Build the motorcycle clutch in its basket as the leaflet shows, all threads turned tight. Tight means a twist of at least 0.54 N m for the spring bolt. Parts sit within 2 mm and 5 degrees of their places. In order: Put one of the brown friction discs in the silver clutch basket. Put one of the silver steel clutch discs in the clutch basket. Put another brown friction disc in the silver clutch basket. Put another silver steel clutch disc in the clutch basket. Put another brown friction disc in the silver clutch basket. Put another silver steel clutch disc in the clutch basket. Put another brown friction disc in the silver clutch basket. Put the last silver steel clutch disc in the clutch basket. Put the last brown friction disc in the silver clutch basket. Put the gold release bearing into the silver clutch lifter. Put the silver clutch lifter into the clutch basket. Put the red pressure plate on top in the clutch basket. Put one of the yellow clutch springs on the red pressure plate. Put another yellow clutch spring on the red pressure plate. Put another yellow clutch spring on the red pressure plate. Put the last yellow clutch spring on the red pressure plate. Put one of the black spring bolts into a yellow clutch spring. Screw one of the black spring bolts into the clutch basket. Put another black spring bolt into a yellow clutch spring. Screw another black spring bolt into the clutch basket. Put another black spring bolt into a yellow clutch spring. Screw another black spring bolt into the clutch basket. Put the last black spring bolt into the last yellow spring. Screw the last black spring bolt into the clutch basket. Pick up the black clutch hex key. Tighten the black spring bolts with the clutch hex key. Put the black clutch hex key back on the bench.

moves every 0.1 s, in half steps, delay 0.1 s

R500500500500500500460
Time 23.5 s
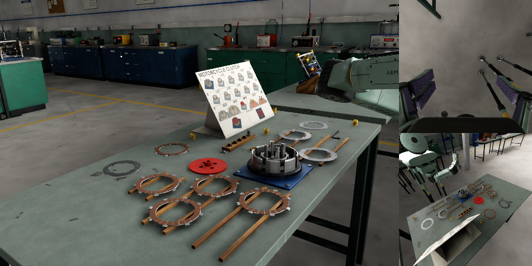C519 R609583379500600500549500587120e589542465

R487502509500500500460
R469504521500502500460
R446508535500504500460
R426512550500504500460
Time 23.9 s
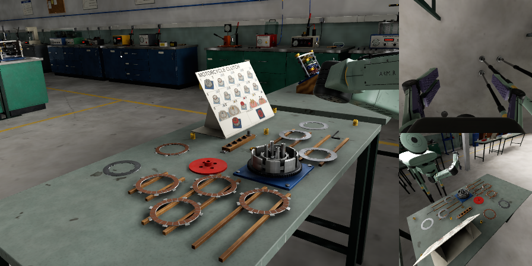C519 R604584382500600500550500587102e589543467

R414514558500504500460
R405514562500506500460e503520565
R405514562500506500460e508512560
R405514562500506502462e515492556
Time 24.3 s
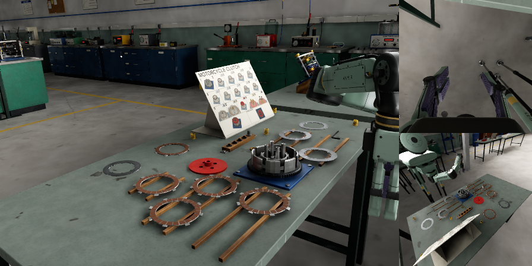C519 R585587395501600500553500585066e588548481

R405516562500506502500e516490550
R405514564500506502500e512500540
R405516564e506512531
R405514564500504500500e503516524
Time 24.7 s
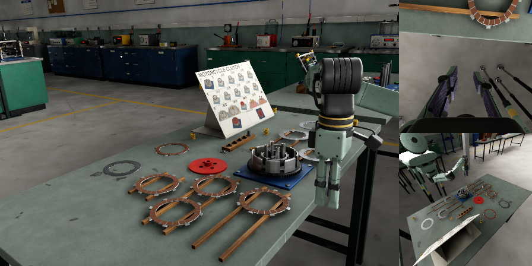C519 R561591410501600500556500583033e591549493

R405514562500506502500e501514516
R406516562500506502500e500512510
R408516560500506502500e499512506
R414514556500506502500e495510497
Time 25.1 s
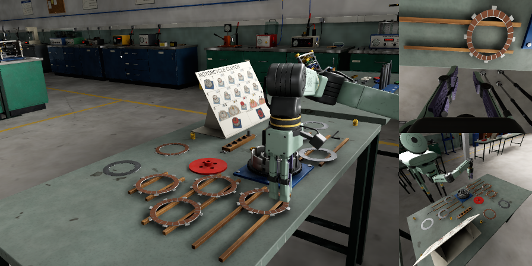C519 R543593422501600499559500580033e592551496

R430510545
R449506531500502502500
R469504519
hold
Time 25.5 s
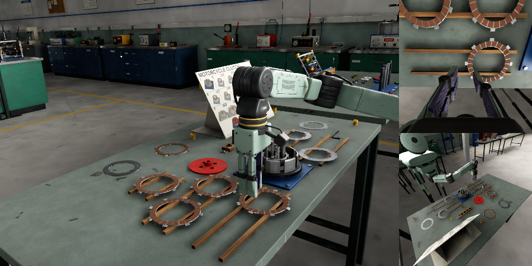C519 R529595432501600499562500579033e591553495

hold
R500500498
hold
R500500500
hold
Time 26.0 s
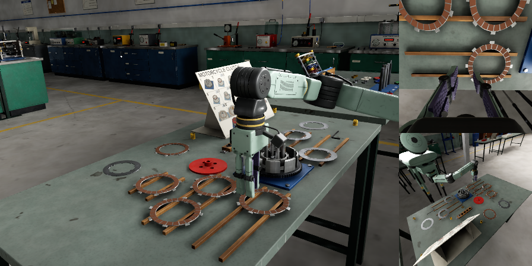C519 R528596432500600500562500579033e590554495

hold
R500504500
R503522504500502500500
R506542507
R506556509e502524520
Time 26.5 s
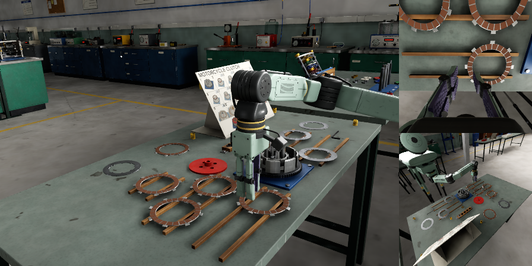C519 R529599432500600500562500578033e591555496

R506558509500502500500e504524522
R506548507e501522514
R503536504e499516506
R500518500
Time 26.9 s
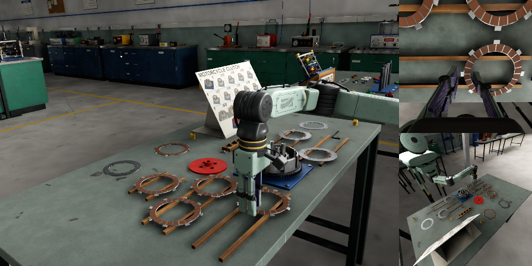C519 R530610434500600500563500578033e591560500

hold
hold
R500500500500500500480
hold
hold
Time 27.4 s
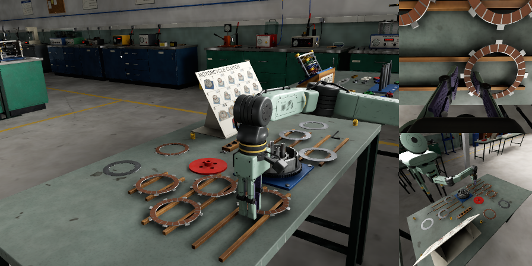C519 R530612434500600500563500578030e591561500

hold
hold
hold
hold
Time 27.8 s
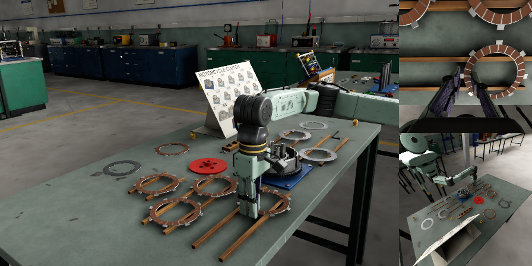C519 R530612434500600500563500578022e591561500

hold
hold
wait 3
R500478502
R501456504
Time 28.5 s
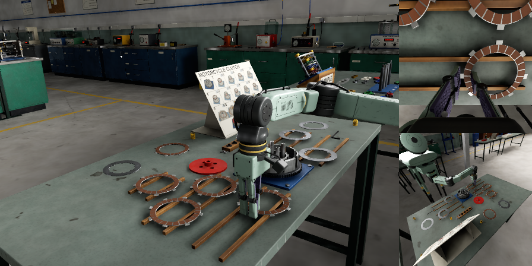C519 R530612434500600500563500578022e591561500

R505436513
R510426529
R517430554e526462536
R525442572e533470550
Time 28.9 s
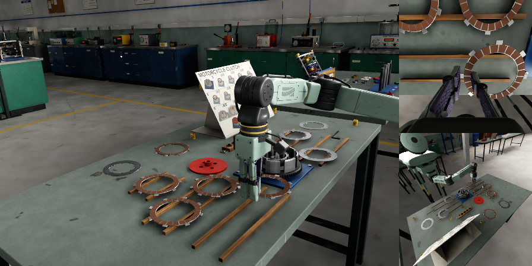C519 R531599437499600500563501578022e593556501

R528454588e541480563
R532468596e548482568
R533478600e559468568
R533484601e562470565
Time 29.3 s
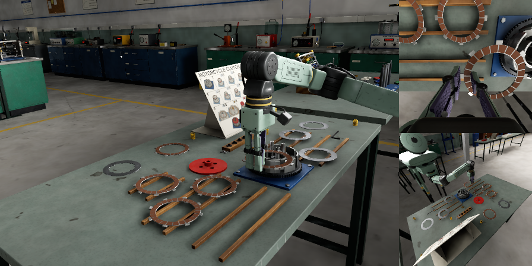C519 R537589455499600500563501578022e602550515

R531490594e557488558
R528496586e549500549
R522500567
R515500544
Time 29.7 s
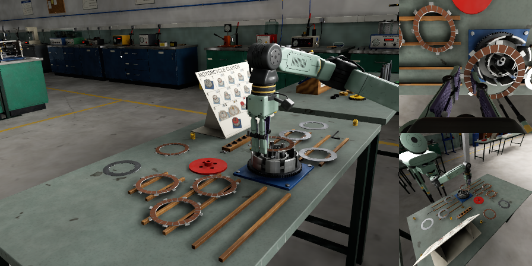C519 R544586476499600499563501578022e615547528

R507500523
hold
hold
hold
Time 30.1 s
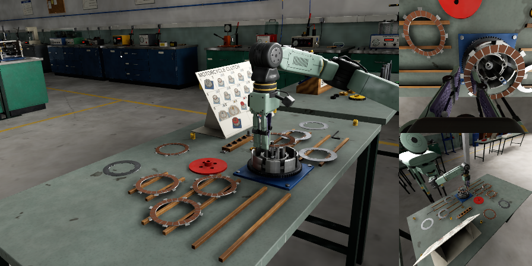C519 R546586482500600500563500578022e618548531

hold
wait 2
R506518507500498500500
R511536512500496500500
R510542510
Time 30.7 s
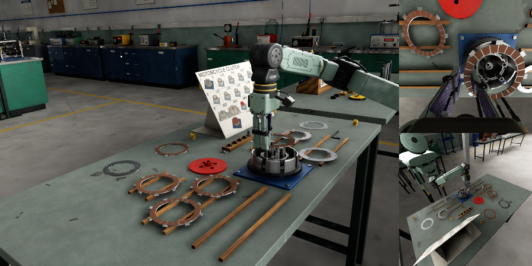C519 R546588482500600500563500578022e618549532

R506538507
R503534504e504514507
R500530500e503510505
R500516500
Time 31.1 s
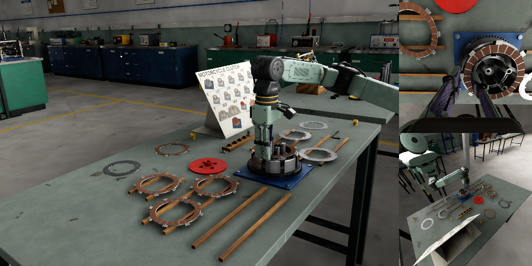C519 R547596484500600500562500579022e620553535

hold
R500500502
hold
hold
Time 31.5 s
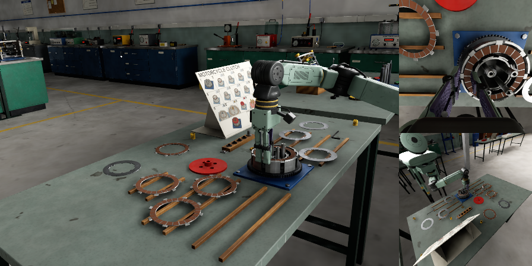C519 R547599484500600500562501579022e620554535

R500500502500500500510
R500500502500500500505
hold
hold
hold
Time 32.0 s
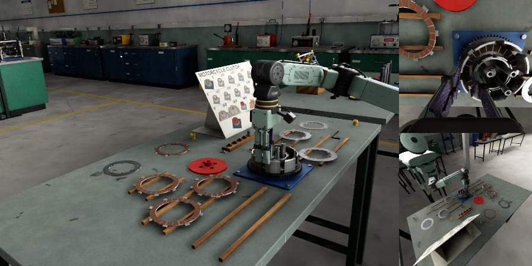C519 R547599484500600499562501579027e620554536

hold
R500488500
R500464500
R500448500
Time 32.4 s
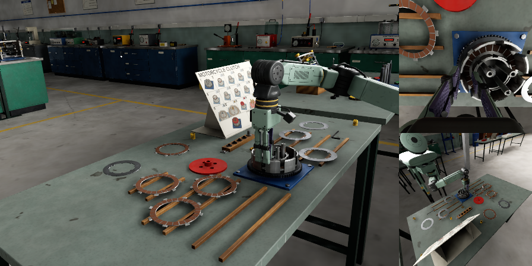C519 R547598484500600500562500579027e620554535

R500448500
R500464498
R500484500
Re502490498
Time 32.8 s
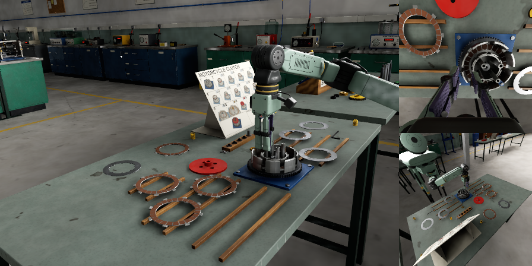C519 R547587484500600499562501579027e620549534

R500500500
hold
hold
R519498512500500500505
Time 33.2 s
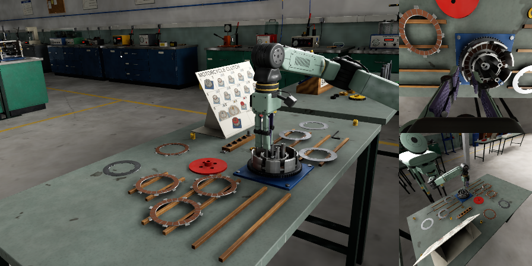C519 R547587484500600499562501579027e620548533

R540494525
R563488538500498500500
R579488549e582482542
R589498555e603472542
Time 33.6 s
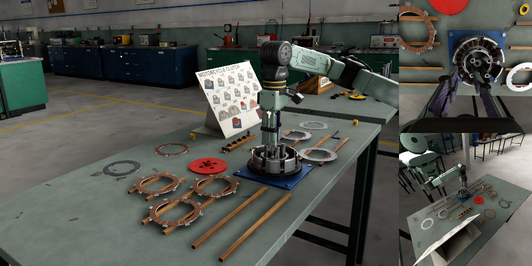C519 R555586489499600500561501579032e627549539

R593510557500498498500e604492542
R593526557e600518541
R588536553e597530535
R579544549e591528526
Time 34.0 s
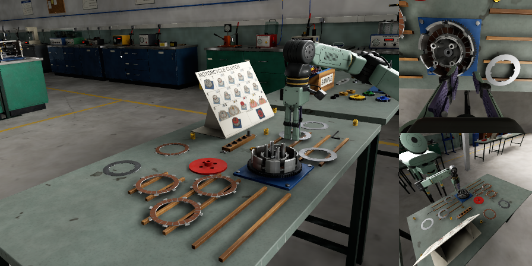C519 R575588501499600500560501580032e650547548

R570544543502498498500e591504514
R554536534e573494506
R535524521e544504503
R517512511e521506502
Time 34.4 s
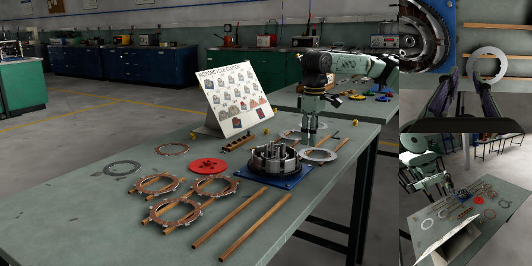C519 R590596511500600500559500580032e669550552

R505504505
hold
R500500500
hold
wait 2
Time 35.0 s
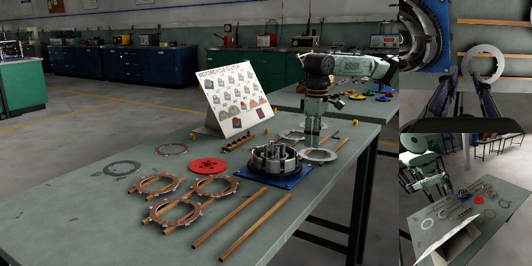C519 R593598512500600500560500580032e672551552

R500518500
R500538500498500500500
R500550500
R500550498
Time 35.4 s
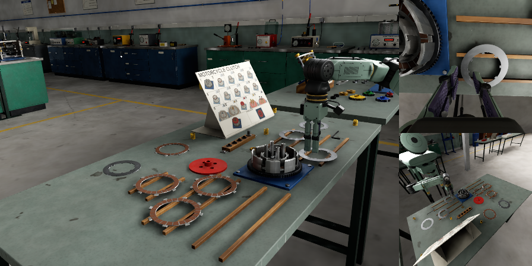C519 R592604512500600500560500580032e672553553

R500542498
R500530500e500510502
R500516500e504500501
hold
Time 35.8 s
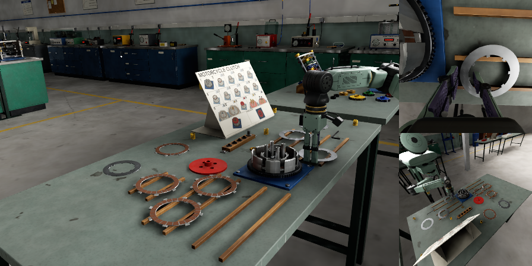C519 R592612512500600500560500580032e672558554

hold
R500500500500500500478
hold
hold
hold
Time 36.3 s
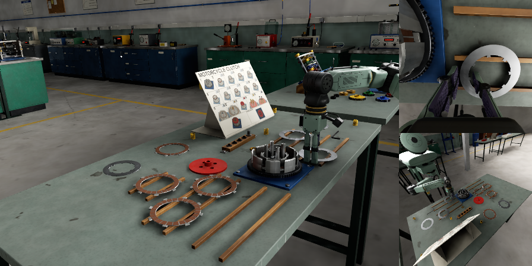C519 R592612512500600500559500580027e672557554

hold
hold
hold
hold
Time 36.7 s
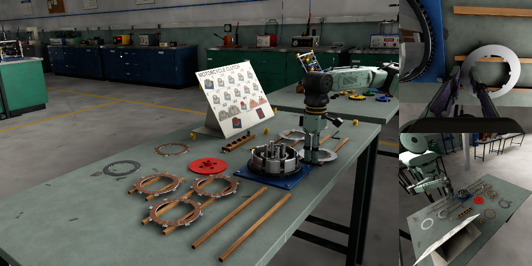C519 R592612512500600499560500580022e672557554

hold
hold
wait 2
R498478500
R496454499
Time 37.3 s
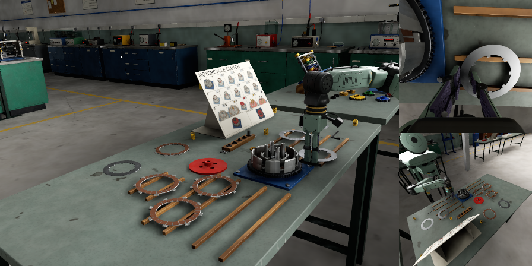C519 R592612512500600499560500580022e672557554

R486434493500502500500
R472426485500504500500
R450430473500506498500e440452484
R431442461500508498500e418450476
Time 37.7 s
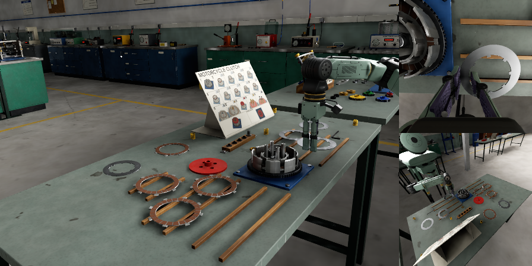C519 R589599510500600499561501579022e668552553

R417458454502510500500e406460470
R410468451500510502500e405470466
R406476450500512502500e404474460
R408484451500512502500e408482458
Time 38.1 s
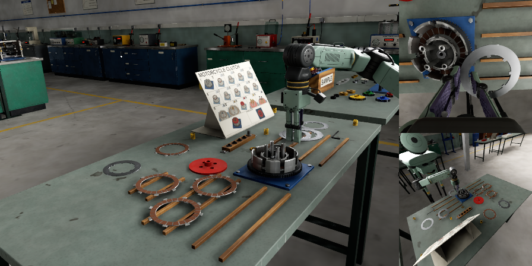C519 R572589501501600499566500575022e648542546

R411492453500510502500e416490456
R420498457500510502500
R438500468500508502500
R459500478500504502500
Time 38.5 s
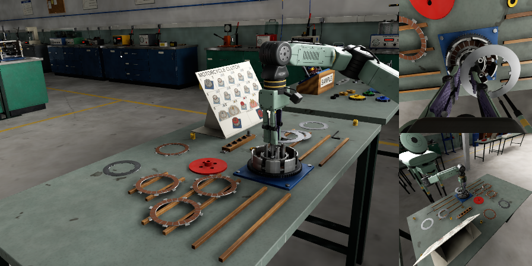C519 R553586490501600499572500569022e629540536

R480500490500502502500
hold
hold
R500500500
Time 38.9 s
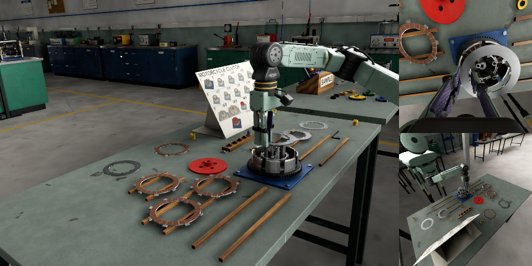C519 R547586487500600499574500568022e624540533

hold
hold
hold
R500516500
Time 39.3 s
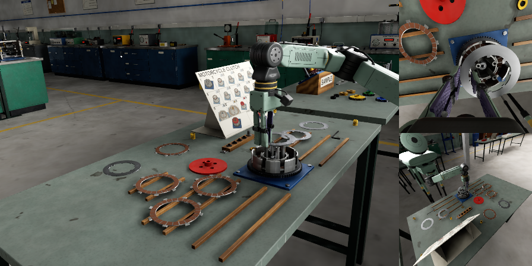C519 R547586487500600499574500568022e624540533

R500532500
R500536500502502500500
R500530500e501506504
R500526498e501506504
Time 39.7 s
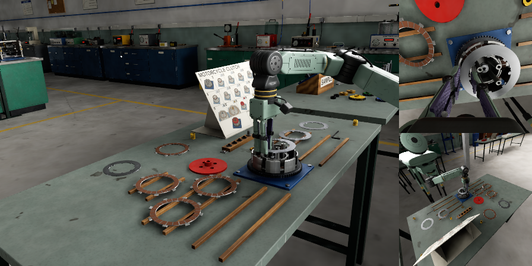C519 R547593487500600500574500567022e624543534

R500524500e501508504
R500514500
hold
hold
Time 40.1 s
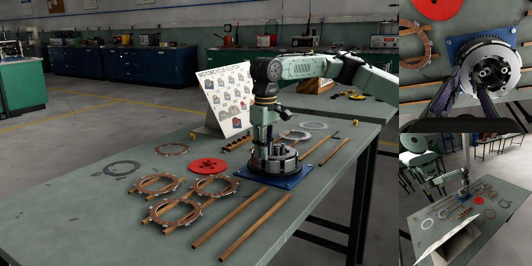C519 R547597487500600500574500567022e624544534

hold
hold
R500500500500500500510
R500500500500500500506
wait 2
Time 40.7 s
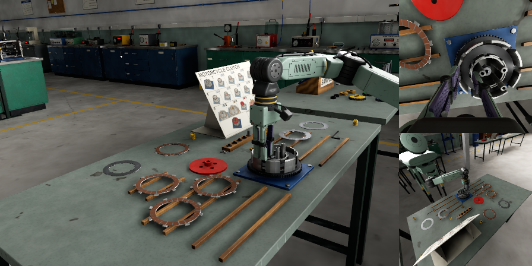C519 R547597487500600500574500567028e624544534

hold
hold
R500490500
R500470500
R500456500
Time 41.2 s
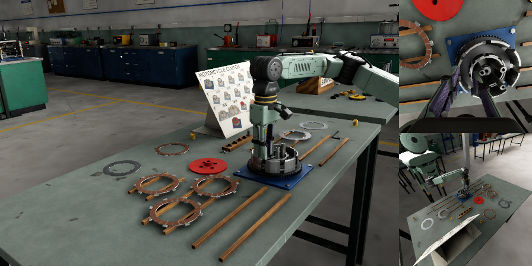C519 R547595487500600500574500567028e624544534

R500456500
R500470500
R500486500
hold
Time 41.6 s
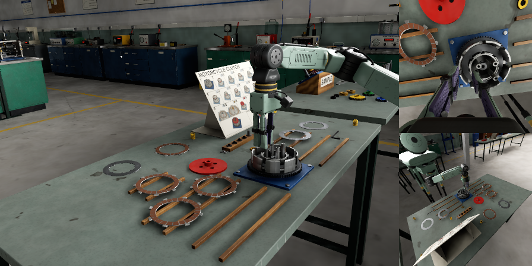C519 R547587487500600500574500567028e624541533

hold
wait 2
B503502502
B512509506
B523519512
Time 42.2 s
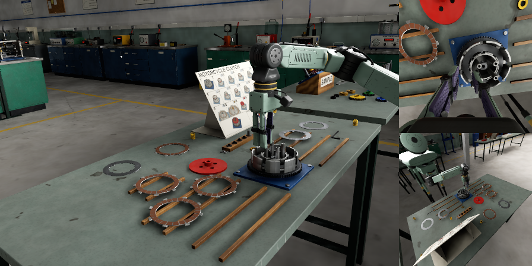C519 R545587486500600500574500568028e621540532

B533528518
B539533521
B540534522
B537531520
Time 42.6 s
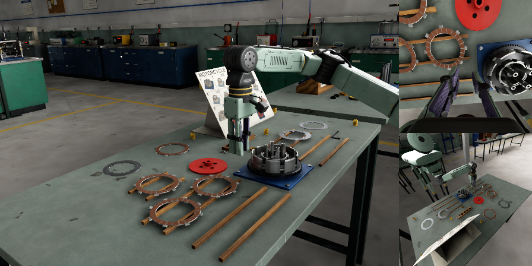C519 R521587470500600500570500572028e595540521

B530525517
B519516511
B508506504
hold
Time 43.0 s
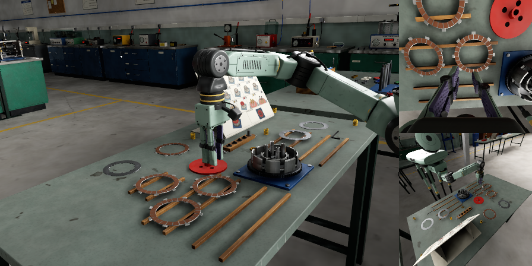C519 R508587461501600500567499574028e579540514

hold
hold
hold
hold
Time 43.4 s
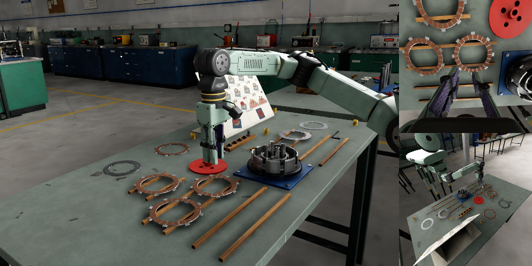C519 R509587461500600500567500574028e580540515

hold
R491502508500522500505
R482506514500548500500
R475508519500564500500e498490492
R472510524500576500500e498486490
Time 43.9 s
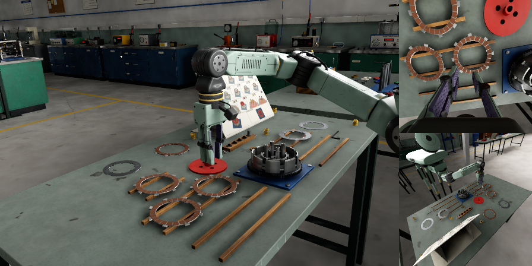C519 R507588463500600500579500562032e580540514

R471510526500580500500e493500493
R470508524500580502500e487518498
R468510525500580502500
R468510525500580500500
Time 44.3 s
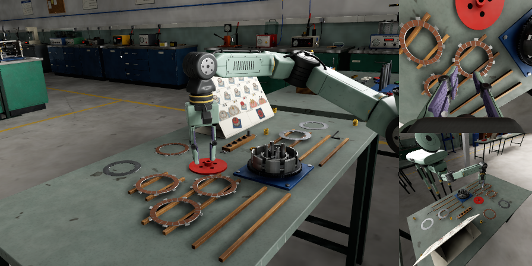C519 R500590468500600500600500508033e578540513

R470510524500580500500
R470510524500580502500e491492487
R470510524502578502500e491490486
R472508524502576500500e489496486
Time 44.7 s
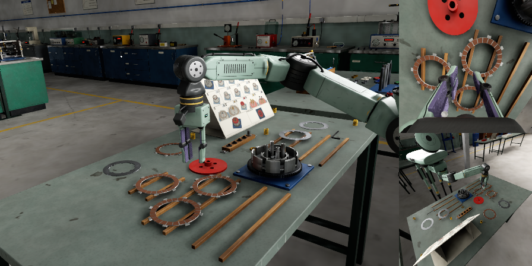C519 R494592473500600500586500449033e576541510

R479506517500558502500e494496491
R484506511500540502500e499480486
R487506509500532500500e507436462
R489504508500530500500e509412443
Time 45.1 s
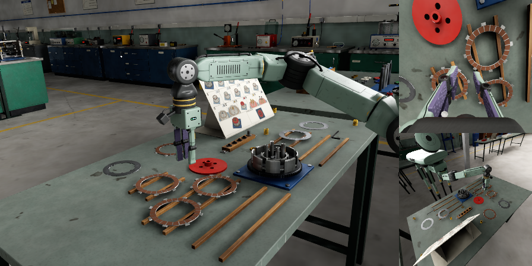C519 R489594477500600500555500417033e574539507

R490498510500522502500e506444458
R492496510498512500500e500482482
hold
hold
